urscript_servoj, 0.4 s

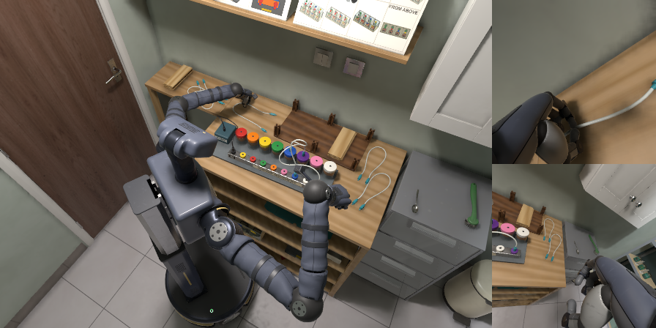R joints 111 75 -66 120 91 -99 44, 422 -324 1229, 0 0 -100, 100 1 0, 15, tips 17 26 107, 17 68 108, 6 44 74, -10 40 66, -21 39 59. L joints 51 64 -55 74 47 -59 51, 603 551 875, 0 0 -100, -81 -59 0, 0, tips 18 -37 106, 20 -51 108, 6 -45 63, -10 -43 56, -22 -41 51. Torso joints 697. Base. Camera -63 -646 2204, 27 51 -81, 86 -50 -3
servoj([1.9398, 1.3083, -1.1497, 2.0959, 1.5863, -1.7365, 0.7680]) # right
rq_move(216) # right
set_thumb([0.017, 0.026, 0.107]) # right
set_index([0.017, 0.068, 0.108]) # right
set_middle([0.006, 0.044, 0.074]) # right
set_ring([-0.010, 0.040, 0.066]) # right
set_little([-0.021, 0.039, 0.059]) # right
servoj([0.8898, 1.1155, -0.9632, 1.2952, 0.8154, -1.0214, 0.8928]) # left
rq_move(255) # left
set_thumb([0.018, -0.037, 0.106]) # left
set_index([0.020, -0.051, 0.108]) # left
set_middle([0.006, -0.045, 0.063]) # left
set_ring([-0.010, -0.043, 0.056]) # left
set_little([-0.022, -0.041, 0.051]) # left
set_torso([0.697])
set_base([0.000, 0.000, 0.0000])

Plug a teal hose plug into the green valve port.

servoj([1.9418, 1.3064, -1.1488, 2.0943, 1.5871, -1.7393, 0.7682]) # right
rq_move(215) # right
servoj([0.9021, 1.1171, -1.0195, 1.2768, 0.8218, -0.9778, 0.9132]) # left
rq_move(254) # left
set_thumb([0.019, -0.047, 0.101]) # left
set_index([0.021, -0.042, 0.102]) # left
set_middle([0.006, -0.044, 0.063]) # left
set_little([-0.021, -0.041, 0.051]) # left
set_torso([0.696])
set_base([0.000, 0.000, 0.0002])
